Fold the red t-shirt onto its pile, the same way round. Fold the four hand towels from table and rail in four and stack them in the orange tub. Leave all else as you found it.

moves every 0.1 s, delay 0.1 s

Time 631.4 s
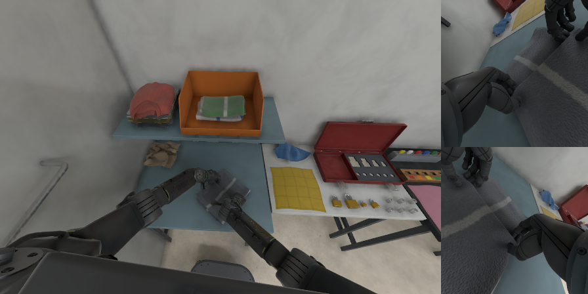C550 R520702324500600501552499585012t514533601i517556604m504559604r489556602l477558592e551625250 L493702351500600500420500440013t514468601i518444604m503442604r490444603l477442592e446613286 E507550

R501503498t500505499i500493499m500495499r500498500l500497500 Lt500493498i500508499m500505500r500503500l500503500
Ri500493498m500495499r500498500l500498500
Rt500505498i500492498r500498500l500498500 Lt500492497i500508498m500505499r500503500l500502500
R501502498t500506498m500496499r500498500l500498500 Li500509498m500505499l500502500
Lt500491497r500503500
Ri499492498m500497500r500499500
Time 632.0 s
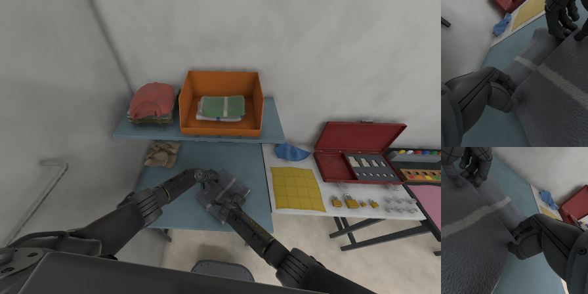C550 R520702324500600501552499585006t514535601i518554605m504553604r489551602l476552592e551625251 L493702351500600500420500440009t514467602i518446605m503445605r490449603l477448592e446613287 E507550

Rt500506498i499492498m500497500r500499500l500499500 Lm501505499l500501500
R501503499r500498500 Lt500491497i499509497l500502500
Rt500507498i500492498m500497499l500499500 Lm500506499
Lr500501499
Ri500492498l500499500 Lt500490496
R500502498i499491498m500497500r500499500 L498502498i500509497r500502500
Rt500508497l501499500 Lr500501500
Rm500496499l501499500
R501503498t500509497i500490497m500496499r500499500l500498500 Lm501505498
hold
Rm500496499r500499500
Rr500499500
Rm500495499
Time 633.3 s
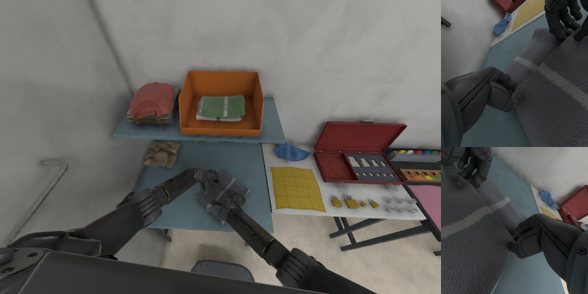C550 R520702324500600501552499585004t514535602i518553605m503552605r489547602l476549592e551625251 L493702351500600500420500440008t515467602i518447605m503446605r490451602l476449592e446613287 E507550

hold
Ri499490497r500499500
Rl500499500
Rt500510496
R501502498
R501498497i500489496 L499497498
R501492497 L499491498500500500500
R501483498 L498483497501500500500
R501475498500500499500i499490497r500499500 L499475497
R501469498502499498500 L498469496502498498500r500501500l500501500
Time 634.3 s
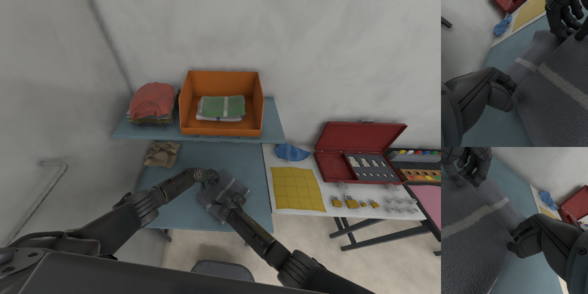C550 R520700323500600500552500585004t514535602i518552605m503551605r489546602l476548592e552625249 L493700351500600500420500440006t515466602i518448605m504447605r490451602l476449592e442614285 E507550

R501467498504497497500 L498467495503497496500i499508498
R501466498505496497500t500511496i500490497m501495498l501499500 L497466494504496495500
R502466499506495497500 L496466494505495494500t500491497
R502468500507494496500i500489496 L495467493505494494500m500505499
R502472500507494496500r500499500e515500496 L495471493505494494500t500490497
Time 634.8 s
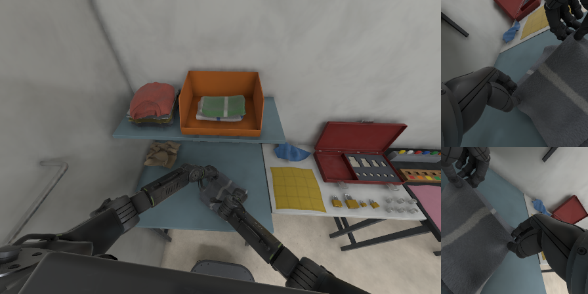C550 R520686323504600506548493587003t515535602i518552606m503551605r489545602l477547592e558626244 L492686349506600505423508437006t514466602i518449605m504447605r490452602l476450592e428614279 E507550

R501480500 L497479495504496495500i500509497r500501500l500501500
R501489499 L498488497t500490496m500505498
Lt500489496m500506498r500502500
R501498499501499500500 L500498499l501501500
hold
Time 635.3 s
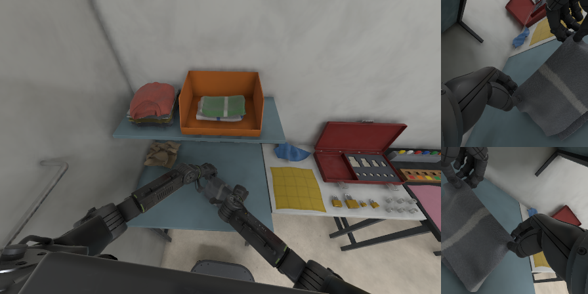C550 R521679324506599512544487589003t515535602i518552606m504551605r489545602l477547592e561626244 L491679348510599509427514434005t514465602i518449605m503447606r489453602l476451592e424614276 E507550

Li499510497
R500500499 Lm500506497l500501500
Lr500501500
R500499499 L500498499501499500500m500507497
R500492500504497499500 L499492497503496498500
R501485501507493498500 L498485494505492496500
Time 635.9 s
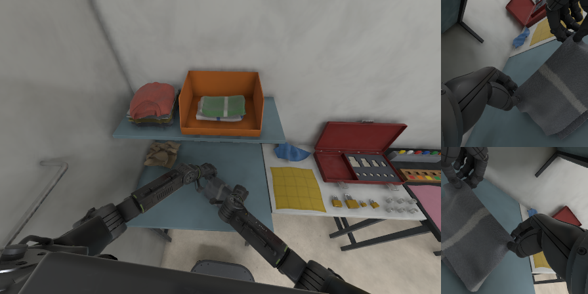C550 R521679324506599512543486589003t515535602i518552606m504551605r489545602l477547592e561626244 L491679348510599510427514434005t514465603i518449605m503448605r489454602l477453592e424615276 E507550

R501481502509490497500 L496481491506489495500t501488495i499510497m501506498
R502480502509489497500 L494481489507488495500
R502482503509489497500 L492482489507488495500
R502483505509489498500m500495498 L492483489508488494500i500510496r500501500l500501500
R502484506509489497500 L492484489508488494500
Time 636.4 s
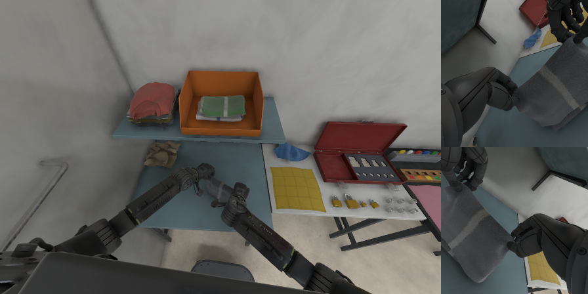C550 R521673325507597523532476592003t515535602i518552606m504551605r489545602l477547592e566626243 L489673346515597519437524426004t513466603i517449606m503448606r489454602l477453592e422619265 E507550

R501483506509489498500 L492484490508487494500
R502482506509489497500 L492483490508487495500
R501482505509490498500 L493482491507488495500
R501487504 L495487493505491497500
R501492502504496499500 L497492496
